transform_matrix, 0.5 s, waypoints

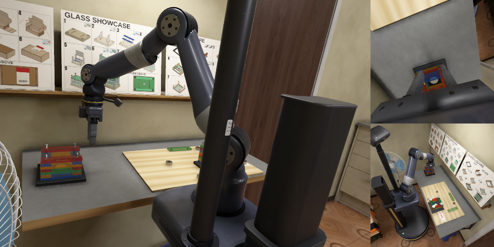R 447 286 138, -7 2 -100, -99 8 7, 44. Base. Camera -428 488 463, 80 -54 -26, -52 -84 14
matrix: -0.080 -0.994 -0.069 0.447 -0.997 0.079 0.018 0.286 -0.012 0.070 -0.997 0.138; gripper: 0.044
base: 0.000 0.000 0.000

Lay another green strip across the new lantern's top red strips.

matrix: -0.080 -0.995 -0.054 0.496 -0.997 0.079 0.008 0.095 -0.004 0.054 -0.999 0.130
